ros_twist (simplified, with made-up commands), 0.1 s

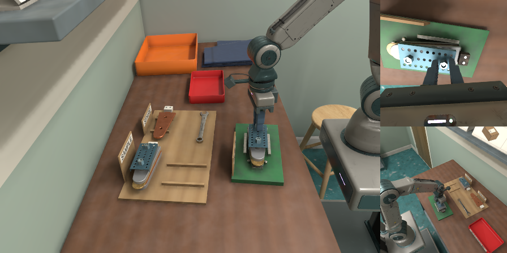R 420 61 83, 0 0 -100, 14 -99 0, 21. Base. Camera 525 822 617, 11 -81 -58, -99 -8 -7

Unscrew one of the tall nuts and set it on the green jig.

twist: {linear: {x: 0.000, y: 0.000, z: 0.000}, angular: {x: 0.04, y: -0.01, z: -2.10}}
gripper: {position: 0.021}
cmd_vel: {linear: {x: 0.000, y: 0.000}, angular: {z: 0.00}}
